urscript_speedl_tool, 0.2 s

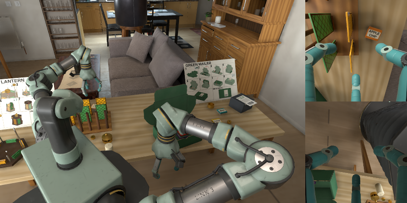R 50 607 463, 0 100 0, -100 0 8, 73, tips 0 -45 146, 38 22 146, -39 22 147. L -380 615 1036, 0 100 -1, -66 1 75, 80, tips 0 48 146, 42 -24 147, -42 -24 147. Base. Camera 1605, 1 56 83, 100 -1 0

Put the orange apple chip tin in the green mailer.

speedl(in_tool([0.000, 0.000, 0.000, 0.00, 0.00, 0.00]), a=5) # right
rq_move(123) # right
set_thumb([0.000, 0.000, 0.000]) # right
set_index([0.000, 0.000, 0.000]) # right
set_middle([0.000, 0.000, 0.000]) # right
speedl(in_tool([-0.043, 0.131, 0.007, 0.00, 0.02, 1.37]), a=5) # left
rq_move(126) # left
set_thumb([0.000, -0.024, 0.000]) # left
set_index([-0.023, 0.014, 0.000]) # left
set_middle([0.023, 0.015, 0.000]) # left
set_base([0.000, 0.000, 0.00])
